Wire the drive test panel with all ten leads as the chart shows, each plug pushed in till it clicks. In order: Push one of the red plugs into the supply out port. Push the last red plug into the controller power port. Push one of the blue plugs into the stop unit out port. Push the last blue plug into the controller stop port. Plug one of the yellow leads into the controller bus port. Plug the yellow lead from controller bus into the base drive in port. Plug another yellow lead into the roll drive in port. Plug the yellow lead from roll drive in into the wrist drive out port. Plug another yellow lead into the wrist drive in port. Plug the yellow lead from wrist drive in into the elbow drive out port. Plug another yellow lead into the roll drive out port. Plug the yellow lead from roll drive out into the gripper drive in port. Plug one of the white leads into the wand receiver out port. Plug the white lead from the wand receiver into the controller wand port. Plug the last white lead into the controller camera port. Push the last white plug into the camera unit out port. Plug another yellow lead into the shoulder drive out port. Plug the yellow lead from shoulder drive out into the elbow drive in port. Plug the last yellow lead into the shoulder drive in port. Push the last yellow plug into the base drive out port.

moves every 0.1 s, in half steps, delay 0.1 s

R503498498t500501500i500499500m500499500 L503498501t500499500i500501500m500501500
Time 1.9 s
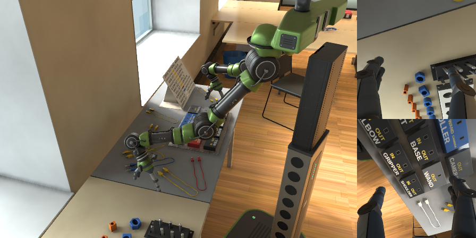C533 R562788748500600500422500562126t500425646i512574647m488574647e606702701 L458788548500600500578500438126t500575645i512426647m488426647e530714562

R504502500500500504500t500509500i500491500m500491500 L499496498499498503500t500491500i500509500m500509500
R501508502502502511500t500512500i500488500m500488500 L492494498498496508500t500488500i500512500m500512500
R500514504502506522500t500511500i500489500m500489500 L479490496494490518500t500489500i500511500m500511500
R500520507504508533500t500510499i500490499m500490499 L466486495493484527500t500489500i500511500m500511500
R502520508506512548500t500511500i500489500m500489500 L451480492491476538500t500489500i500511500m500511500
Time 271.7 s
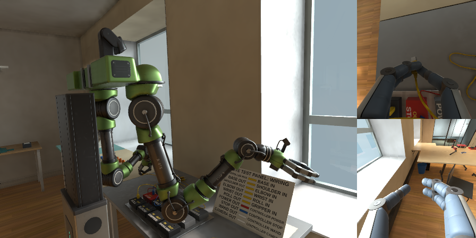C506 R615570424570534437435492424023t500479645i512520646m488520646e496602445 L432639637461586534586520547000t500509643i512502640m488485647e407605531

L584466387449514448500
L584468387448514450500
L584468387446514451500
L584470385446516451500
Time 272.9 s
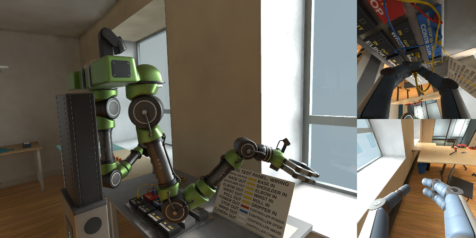C506 R615570424570534437435492424023t500479645i512520646m488520646e496602445 L472630585528587459595481525000t500509643i512502640m488485647e405605527

L513606482t500482491m500529485
L504610491
L500604496
L498582499
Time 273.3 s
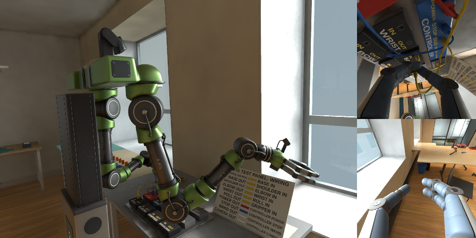C506 R615570424570534437435492424023t500479645i512520646m488520646e496602445 L475645582532582453594478526000t500509643i512502640m488485647e404604525

L498558499
L498534499t500479488m500524490
L498516499
hold
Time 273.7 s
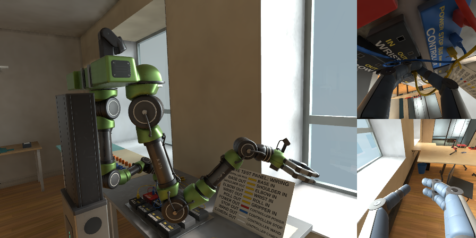C506 R615570424570534437435492424023t500479645i512520646m488520646e496602445 L475655582532582453594478526000t500508642i512502640m488484647e404604525

hold
Li500506497m500527488
hold
L497500501500502500500
L497502501497502501500
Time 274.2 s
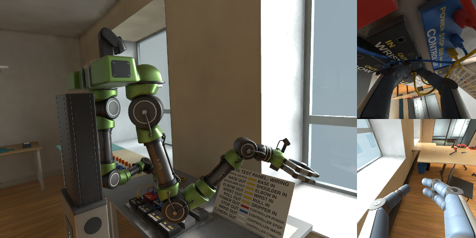C506 R615570424570534437435492424023t500479645i512520646m488520646e496602445 L475655582532582453594478526000t500507642i512501640m488483648e404604525

L496504503493504506500
L497508505489506510500
L497510507485508513500
L497512507485510513500
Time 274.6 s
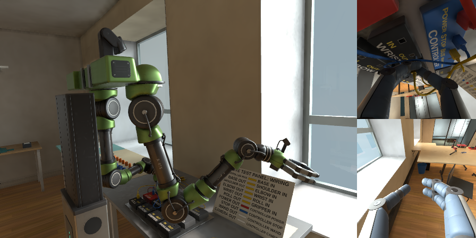C506 R615570424570534437435492424023t500479645i512520646m488520646e496602445 L474656582528581449595482524000t500507642i512501640m488483648e405605528

L496510505488508512500
L498508499
L499508493
L501506489
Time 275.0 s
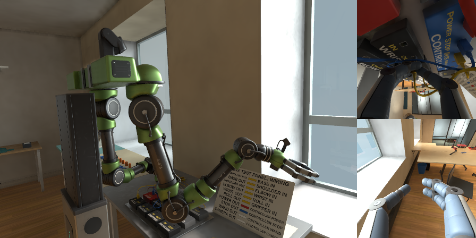C506 R615570424570534437435492424023t500479645i512520646m488520646e496602445 L474658583521580443597489521000t500507642i512501640m488483648e408605533

L501506489
L501506489
L502506492
L500506496
